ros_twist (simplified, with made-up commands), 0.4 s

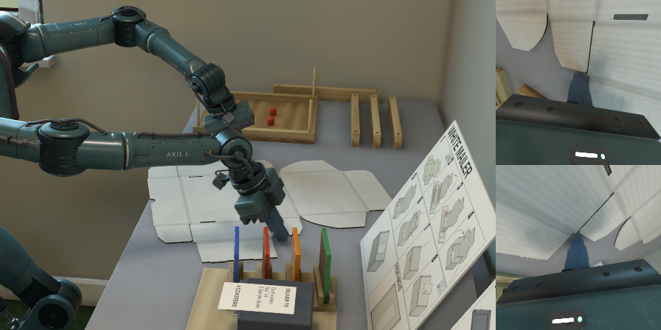R 731 -145 817, 45 13 -88, 26 92 28, 0. L 620 245 816, 41 13 -90, -90 -7 -42, 0. Base. Camera 801 -1561 1575, -9 91 -40, 99 11 2

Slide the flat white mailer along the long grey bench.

right_twist: {linear: {x: -0.079, y: -0.022, z: 0.000}, angular: {x: 0.01, y: -0.01, z: -0.18}}
right_gripper: {position: 0.000}
left_twist: {linear: {x: -0.020, y: -0.034, z: -0.001}, angular: {x: 0.01, y: 0.01, z: -0.20}}
left_gripper: {position: 0.000}
cmd_vel: {linear: {x: 0.000, y: 0.000}, angular: {z: 0.000}}
